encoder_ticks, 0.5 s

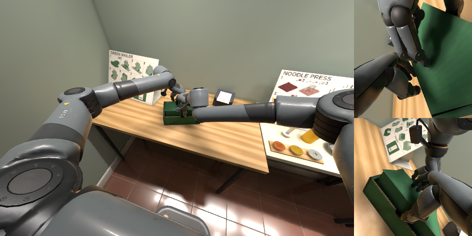R joints 94 30 -103 93 41 -35 77, 610 152 897, 17 8 -98, 75 64 18, 73, tips 17 3 124, 28 94 125, 6 92 125, -13 41 59. L joints 63 56 -64 83 82 -50 -31, 709 213 872, 22 23 -95, -46 88 11, 24, tips 16 -26 124, 25 -67 125, 6 -67 124, -13 -40 67. Torso joints 598. Head 18 47. Camera 125 24 1353, 65 21 -73, 31 -95 0
3117,2389,878,3102,2510,1645,2925,73,17,3,124,28,94,125,6,92,125,-13,41,59,2766,2689,1323,2988,2981,1478,1692,24,16,-26,124,25,-67,125,6,-67,124,-13,-40,67,598,2252,2582

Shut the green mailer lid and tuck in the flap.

3152,2451,891,3218,2546,1600,2925,80,17,-2,123,28,96,125,6,97,125,-13,40,65,2766,2689,1323,2988,2981,1478,1692,25,16,-26,124,25,-67,124,6,-67,125,-13,-40,66,598,2251,2582
